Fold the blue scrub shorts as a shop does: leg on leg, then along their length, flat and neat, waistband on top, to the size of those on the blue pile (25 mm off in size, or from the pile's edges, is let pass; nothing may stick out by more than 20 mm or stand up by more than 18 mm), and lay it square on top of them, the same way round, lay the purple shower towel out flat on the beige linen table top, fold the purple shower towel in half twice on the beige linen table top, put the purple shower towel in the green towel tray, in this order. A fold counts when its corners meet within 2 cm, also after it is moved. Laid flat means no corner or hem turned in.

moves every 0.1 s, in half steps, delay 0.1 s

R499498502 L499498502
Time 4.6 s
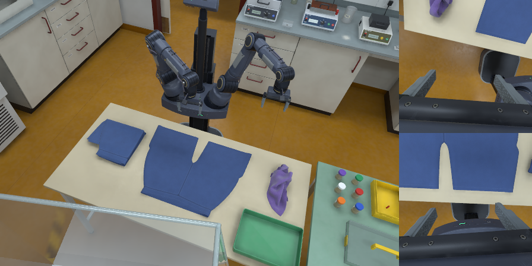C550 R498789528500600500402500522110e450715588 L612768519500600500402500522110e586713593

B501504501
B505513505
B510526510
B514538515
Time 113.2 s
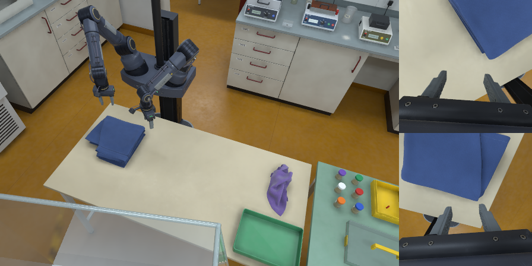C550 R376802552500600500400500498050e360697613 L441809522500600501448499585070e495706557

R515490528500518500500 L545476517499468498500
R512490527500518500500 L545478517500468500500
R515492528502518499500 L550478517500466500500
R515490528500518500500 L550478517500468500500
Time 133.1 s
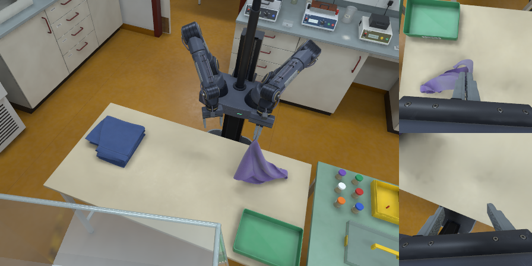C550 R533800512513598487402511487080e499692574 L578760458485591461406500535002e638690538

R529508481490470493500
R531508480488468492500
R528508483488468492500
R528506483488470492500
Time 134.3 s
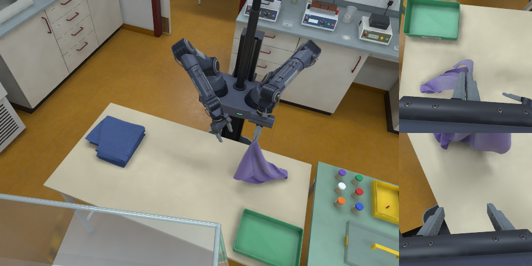C550 R552806498540590483436514424080e488707558 L578760458485591461406500535002e638690538

R513502494494486496500
R509502496497490497500
R505500498497494499500
hold
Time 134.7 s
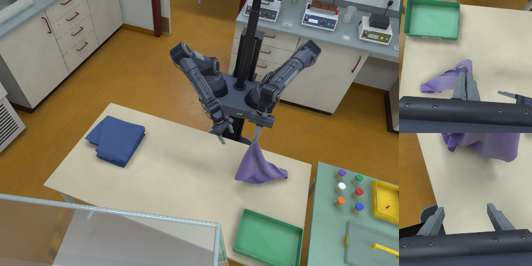C550 R554807496544589484444512418080e486711555 L578760458485591461406500535002e638690538

hold
hold
hold
hold
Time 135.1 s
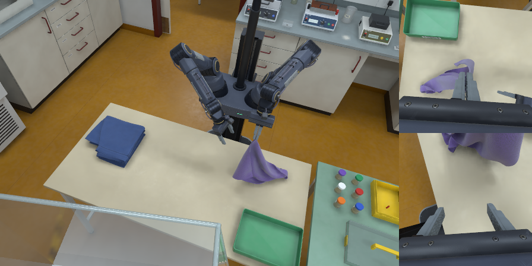C550 R554807496544588483445512418080e486711555 L578760458485591461406500535002e638690538

hold
hold
hold
hold
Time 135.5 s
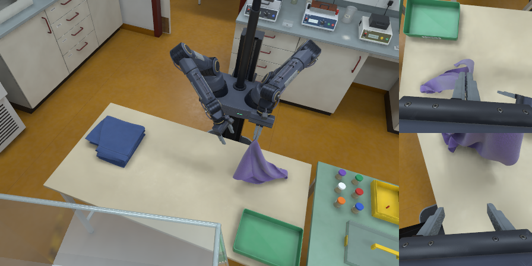C550 R554807496544588483445512418080e486711555 L578760458485591461406500535002e638690538

hold
hold
hold
hold
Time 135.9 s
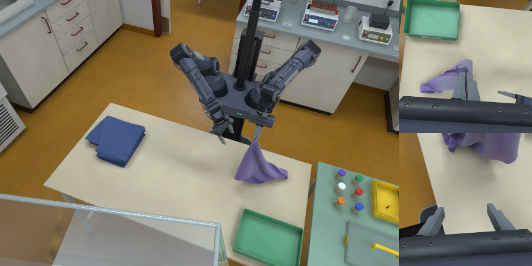C550 R554807496544588483445512418080e486711555 L578760458485591461406500535002e638690538

L499494503
R497498503 L499490503
R493496505499500498500 L502484504498500501500
R492496506 L502478505
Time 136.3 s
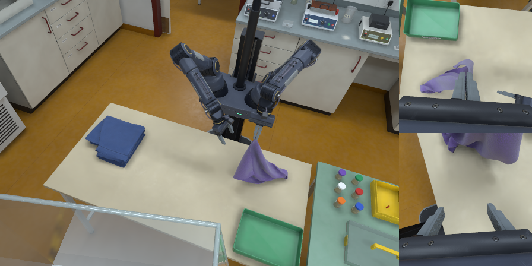C550 R554807496544588483445512418080e486711555 L578758458485591460406500535002e638690539

R489494505499500498500 L501470506
R487492506499500498500 L501464506498500501500
R484492507498500496500 L502458505
R480492509498500496500 L503450507498500501500
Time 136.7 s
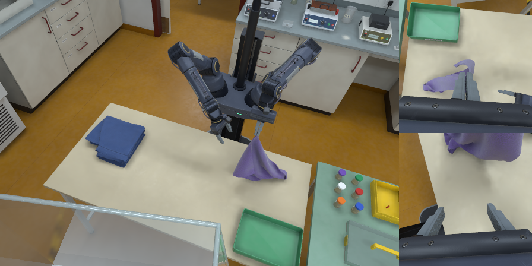C550 R551806497545587483445512418080e483711557 L578752459485590459406500535002e639689541

R477492508498500496500 L501444508
R477490508498500496500 L502442510498500501500
R477488508498500495500 L502442510496500502500
R475488509 L502442510
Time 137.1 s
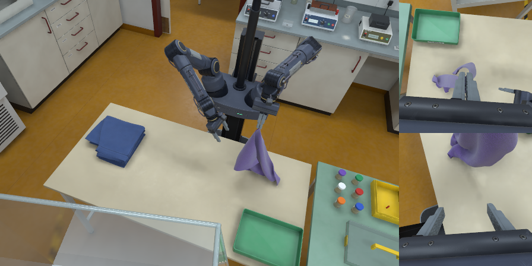C550 R546804498548586482445513417080e479711561 L579740460484589458406500535002e640688543

R478490510500500496500 L502444510498500501500
R478492510500500496500 L502444510498500501500
R477490508498500496500 L502444510
R477490508498500495500 L503444512496500502500
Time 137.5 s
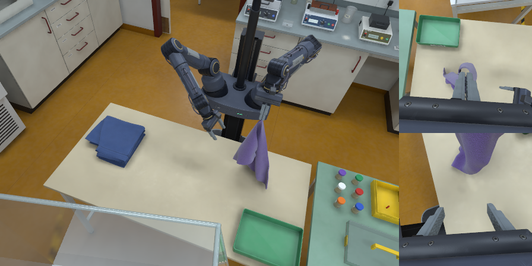C550 R541802500551584481446514417080e474712566 L579727462484589457406500535002e640688546

R477490508498500495500 L501444513495500502500
R477490508498500496500 L501444513495498502500
R477488508498500496500 L501444513495498502500
R477488508498500496500 L499446513495500502500
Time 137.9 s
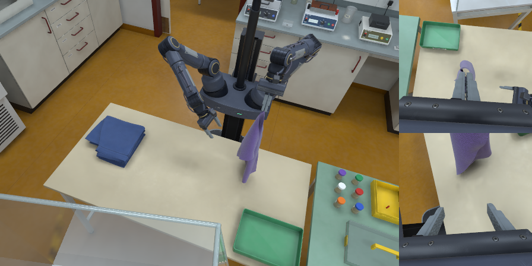C550 R536800502554582480446515417080e470713571 L580715464483587453406500534002e640687547

R478490510498500496500 L498446514495500502500
R478490510498500496500 L498446514495500502500
R477490508498500495500 L498446516495500502500
R477490508 L496448517494500501500
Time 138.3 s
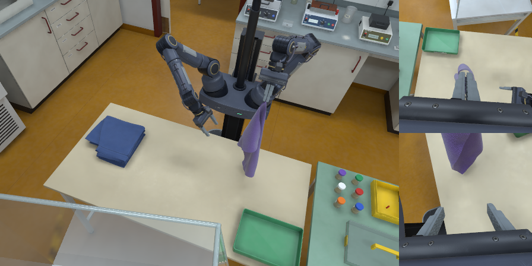C550 R531797503556580479447515417080e466713576 L579703467481585450406500534002e640687547

R479490507498500496500 L496452515494500501500
R479490507498500496500 L496454515495500502500
R482492508498500496500 L496460515495500502500
R487494506 L497466512496500502500
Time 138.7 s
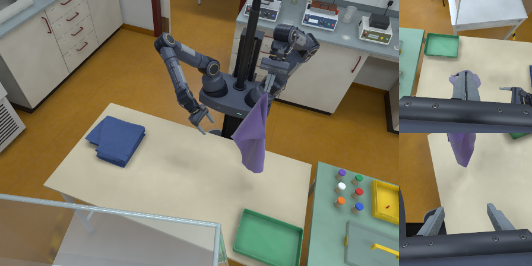C550 R526796505559578478447516417080e464714581 L578693470481582446406500534002e638687547

R489494505499500498500 L498472510
R493494503 L500478509498500501500
R495496504499500498500 L501486506
R497498503 L502490505498500501500
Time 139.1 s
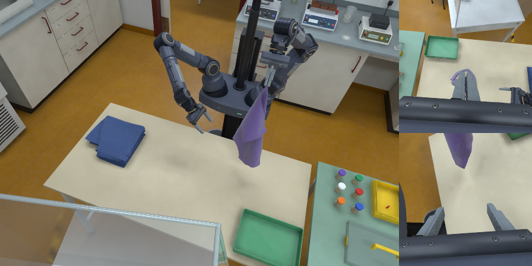C550 R524795505560577477447516417080e462715584 L577688472480581445406500534002e636687546

L502494504
hold
hold
hold
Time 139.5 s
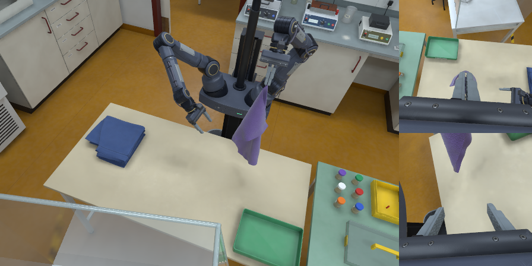C550 R523795505560577477447516417080e462715584 L577687472480581445406500534002e636687546

hold
hold
hold
L503500503
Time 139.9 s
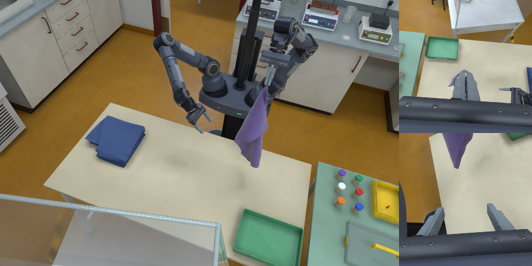C550 R523795505560577477447516417080e462715584 L577687472480581445406500534002e636687546

hold
hold
hold
hold
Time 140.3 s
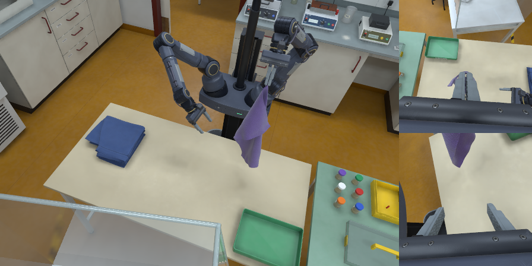C550 R523795505560577477447516417080e462715584 L578687472480581445406500534002e636687546

hold
hold
hold
hold
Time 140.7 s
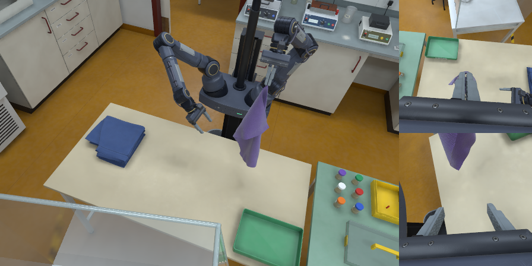C550 R523795505560577477447516417080e462715584 L578687472480581445406500534002e636687546

hold
hold
hold
hold
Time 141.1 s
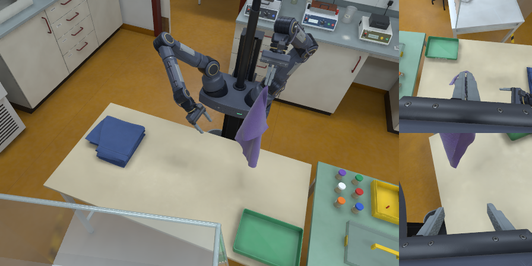C550 R523795505560577477447516417080e462715584 L577687472480581445406500534002e636687546

hold
hold
hold
hold
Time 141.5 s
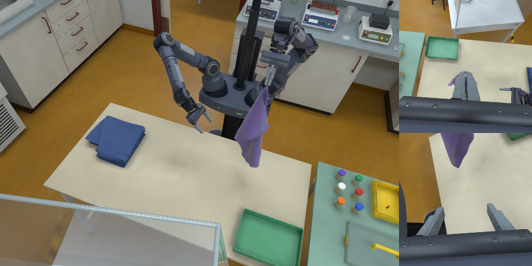C550 R523795505560577477447516417080e462715584 L577687472480581445406500534002e636687546

hold
hold
hold
hold
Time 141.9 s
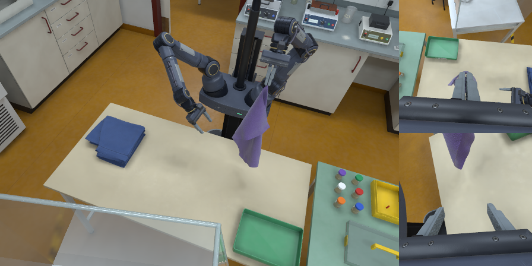C550 R523795505560577477447516417080e462715584 L577687472480581445406500534002e636687546

hold
hold
hold
hold
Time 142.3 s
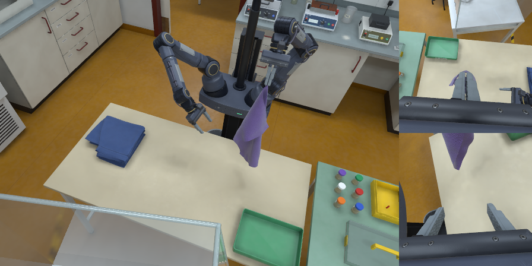C550 R523795505560577477447516417080e462715584 L577687472480581445406500534002e636687546

hold
hold
hold
hold
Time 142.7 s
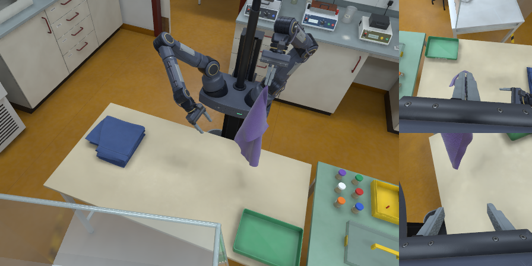C550 R523795505560577477447516417080e462715584 L577687472480581445406500534002e636687546

hold
hold
hold
hold
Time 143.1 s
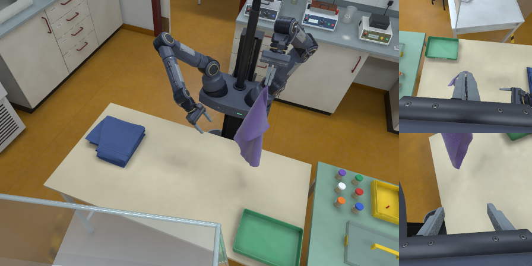C550 R523795505560577477447516417080e462715584 L577687472480581445406500534002e636687546

hold
hold
hold
hold
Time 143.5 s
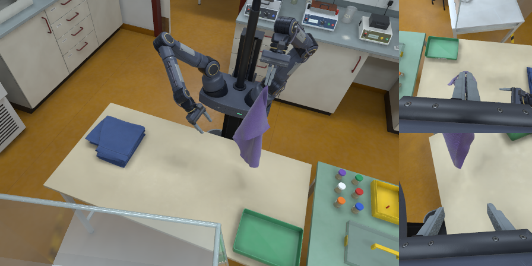C550 R523795505560577477447516417080e462715584 L577687472480581445406500534002e636687546

hold
hold
hold
hold
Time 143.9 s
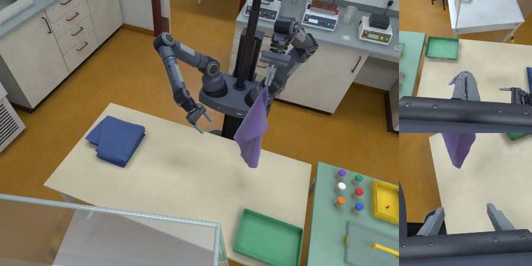C550 R523795505560577477447516417080e462715584 L577687472480581445406500534002e636687546

R503498501500500500470
R504500500499500498500 L501498502501498502500
R508502499497500497500 L499498503501494502500
R510504498494502496500 L498498501500492500500
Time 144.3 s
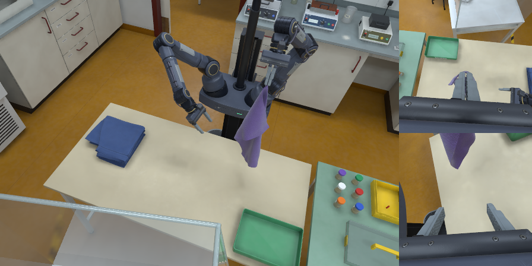C550 R524795505561576477447516417072e462715584 L577687472480581445406500533002e636687546

R514506496494504496500 L498498501500490500500
R515508495493504494500 L498498501500486500500
R519510494490504493500 L496498500502482499500
R523512492488504492500 L496498500503480501500
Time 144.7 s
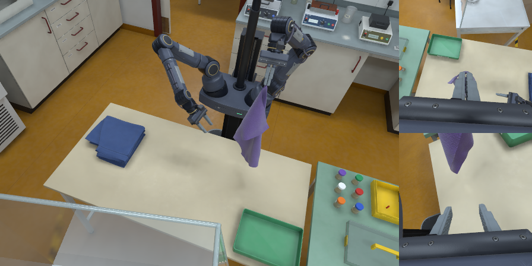C550 R526797504563572471446514417050e460718584 L577687472486581443403500524002e634687545

R526512491487506490500 L495498498503478501500
R526512491486506489500 L495498498503476501500
R526514491484506489500 L493498499502476499500
R527514488484506489500 L496498500500476500500
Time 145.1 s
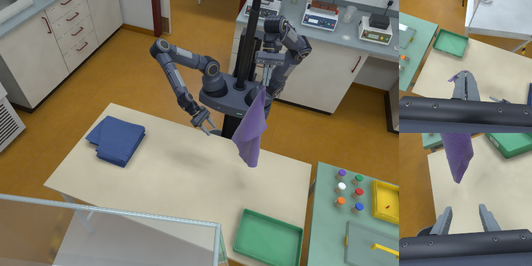C550 R532800501567564462443510418050e457724582 L575687471495582444400499508002e627687542

R528514490486506489500 L496498500501476502500
R526514491487506490500 L495500498503476501500
R528514490485506491500 L495500498502476499500
R528514490484506489500 L495498498502476499500
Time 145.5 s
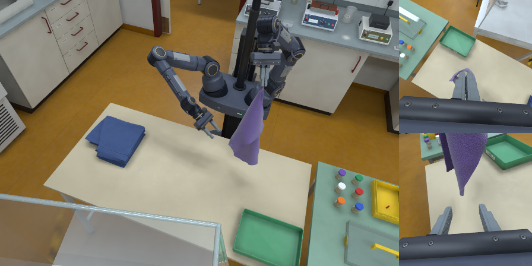C550 R538803498569554452440505420050e452734579 L573687470505583445401499489002e620688539

R525514491487506490500 L496498500502478499500
R522512490490506491500 L496498500503480501500
R521510493490504493500 L499500498503482501500
R519508494490504493500 L499500498502484499500e456508500
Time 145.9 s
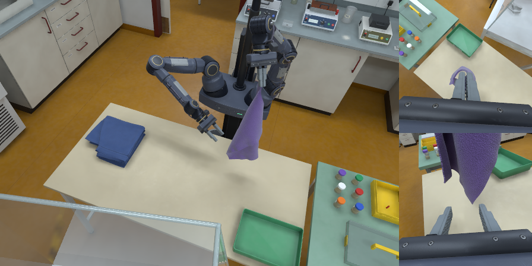C550 R543806496571544444437502422050e449746576 L572687469514584448404499473002e610689537

R514506496491504495500 L498500501500488500500e457502510
R513504499494502496500 L497496503500490500500e462504512
R511502500 Le470504507
R505502498497502499500 L503498501500496500500
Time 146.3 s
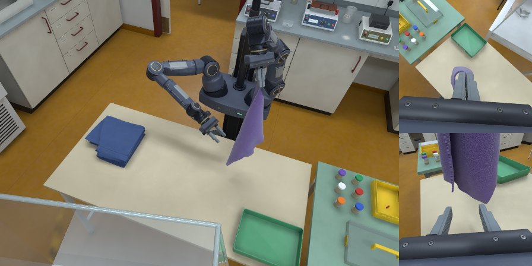C550 R546808495571538441436501423050e448754574 L571687469519585450406500465002e601690538

hold
hold
hold
hold
